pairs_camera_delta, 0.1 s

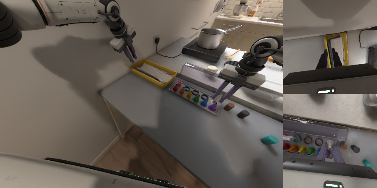R 401 22 491, -1 67 75, 77 48 -42, 24. L -50 -218 577, 26 34 90, 59 -80 13, 20. Base. Head 10 48. Camera 425, 0 -67 -74

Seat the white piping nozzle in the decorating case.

R: position x=+0 y=+4 z=+4 grip=-3 | base forward=+0 left=+0 turn_left=+0.0
